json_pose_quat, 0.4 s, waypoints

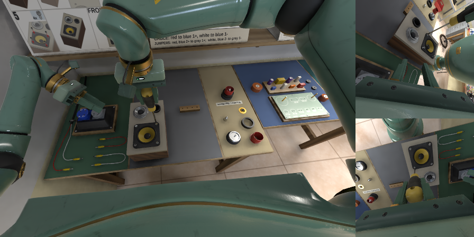R 388 60 278, 1 0 -100, -5 100 0, 31. L 444 267 186, -25 -70 -67, -83 -20 52, 40. Base. Head -5 59. Camera 124 -6 597, 51 -4 -86, -9 -100 0
{"right": {"position": [0.388, 0.060, 0.278], "rotation": [0.007, -0.024, 1.000, 0.000], "gripper": 0.031}, "left": {"position": [0.444, 0.267, 0.186], "rotation": [0.397, 0.768, -0.494, 0.094], "gripper": 0.040}, "base": [0.000, 0.000, 0.000], "head": [-0.085, 1.036]}

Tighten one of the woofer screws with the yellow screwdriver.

{"right": {"position": [0.390, 0.059, 0.287], "rotation": [0.000, -0.024, 1.000, -0.001], "gripper": 0.001}, "left": {"position": [0.445, 0.267, 0.186]}}
